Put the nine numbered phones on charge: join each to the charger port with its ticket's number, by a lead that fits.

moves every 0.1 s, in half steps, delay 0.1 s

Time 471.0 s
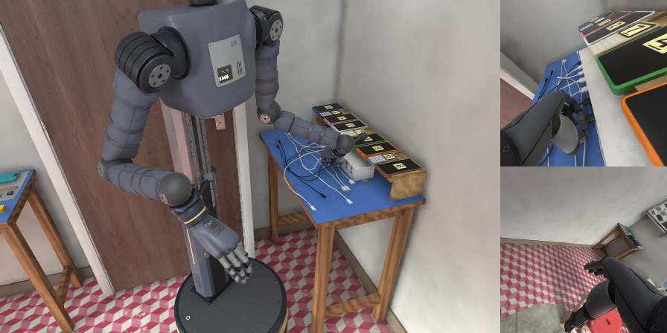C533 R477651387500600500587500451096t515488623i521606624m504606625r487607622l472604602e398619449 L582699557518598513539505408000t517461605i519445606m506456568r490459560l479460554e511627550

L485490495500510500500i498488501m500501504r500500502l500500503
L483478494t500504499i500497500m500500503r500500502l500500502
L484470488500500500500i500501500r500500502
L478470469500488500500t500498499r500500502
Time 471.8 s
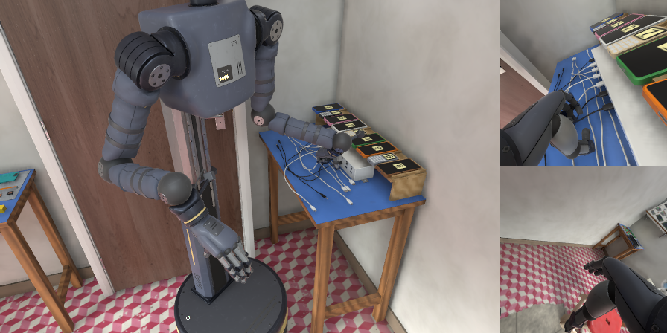C533 R476651387500600500587500451096t515488623i521606624m504606625r487607622l472604602e398619449 L575691544517597515549505413017t517475606i517431608m506457574r490460566l479461560e508629539

L564512451500470498500
L572516469500474498500
L563516475498476498500
L549518482498482498500
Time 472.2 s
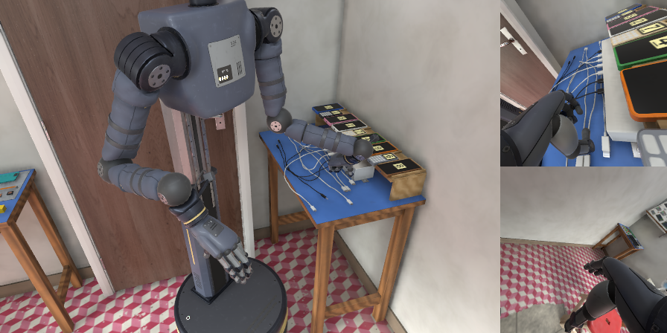C533 R477651387500600500587500451096t515488623i521606624m504606625r487607622l472604602e398620449 L588694534515597519566504425017t517475606i517431608m506457574r490460566l479461560e526627527

L536522485500490498500
L520522492500496500500
L507518497
L502514500
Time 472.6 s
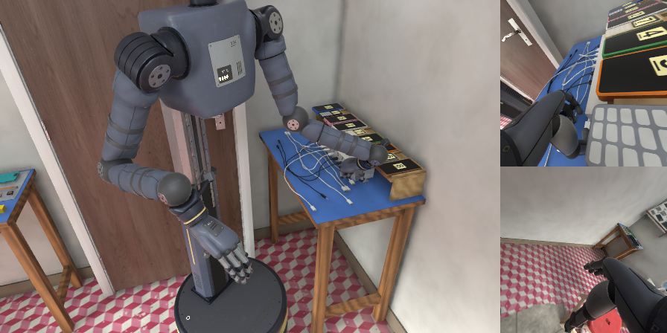C533 R476651387500600500587500451096t515488623i521606624m504606625r487607622l472604602e398620449 L594698531514597520572504430017t517475606i517431608m506457574r490460566l479461560e535624523

L502508500
hold
hold
hold
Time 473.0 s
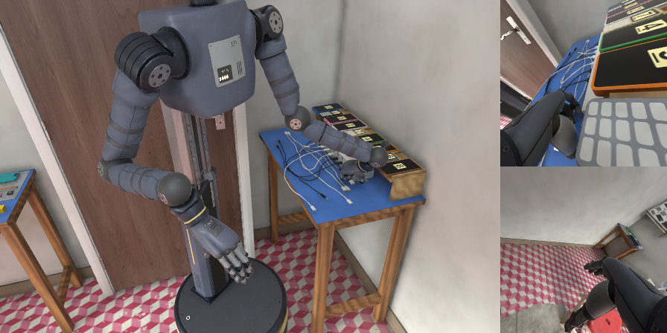C533 R476651387500600500587500451096t515488623i521606624m504606625r487607622l472604602e398620449 L594700531514597520571504430017t517475606i517431608m506457574r490460566l479461560e535624523

L502510500500496498500
L502520500500494498500
L502520500500496500500
L500516498
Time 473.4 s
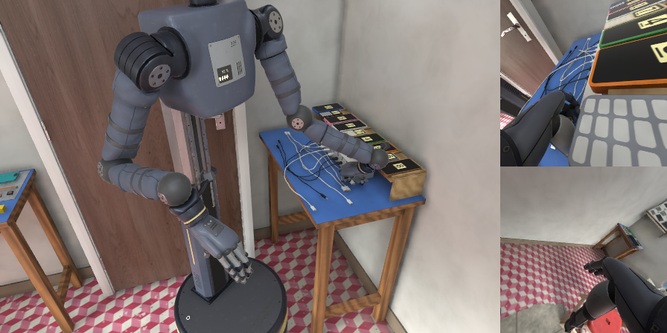C533 R477651387500600500587500451096t515488623i521606624m504606625r487607622l472604602e398620449 L595703532514597520573503432017t517475606i517431608m506457574r490460566l479461560e538623522

L501508494
L503504486
L506500473
L507500459
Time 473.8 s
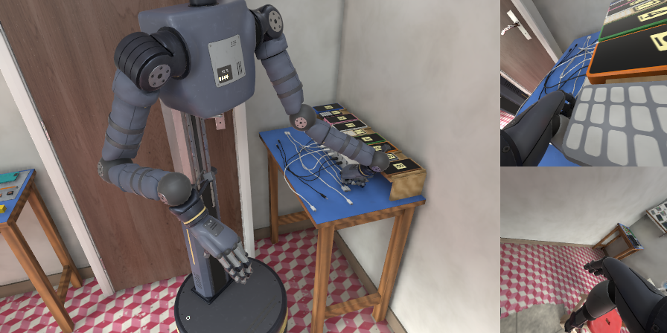C533 R476651387500600500587500451096t515488623i521606624m504606625r487607622l472604602e398620449 L595704530514597520573503432016t517475606i517431608m506457574r490460566l479461560e539622520

L511500451
L512500447
L511500449
L510500453
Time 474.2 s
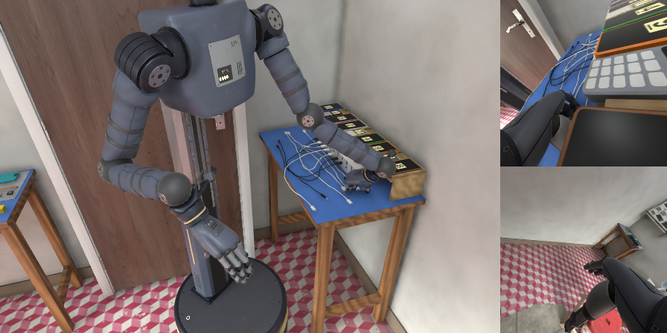C533 R477651387500600500587500451096t515488623i521606624m504606625r487607622l472604602e398620449 L597704519514597520573503432016t517475606i517431608m506457574r490460566l479461560e545618514

L508500465t499501500
L505500477
L502494490
L500486498
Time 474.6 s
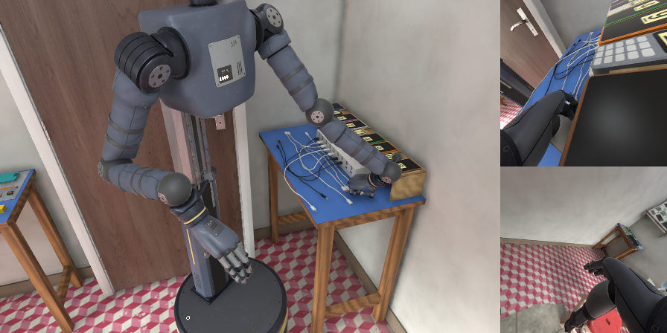C533 R477651387500600500587500451096t515488623i521606624m504606625r487607622l472604602e398620449 L599703513514597520573503432017t517475606i517431608m506457574r490460566l479461560e551612508

L498476502
L496472501
L496480501
hold
